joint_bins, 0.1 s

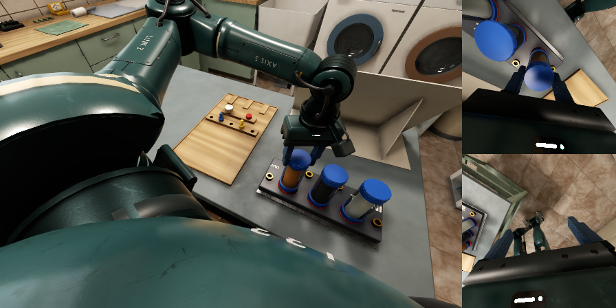R joints 0 122 12 124 -58 81 -123, 326 -335 294, 1 -1 -100, -38 -92 1, 110. L joints 99 48 -102 117 -88 83 118, 398 179 151, 0 1 -100, -76 65 0, 53. Torso joints 434. Base. Head 50 49. Camera 79 59 518, 42 50 -76, 76 -65 0

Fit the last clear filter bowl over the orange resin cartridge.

128 128 128 128 128 128 128 255 128 128 128 128 128 128 86 103 128 128 128 128 128 128
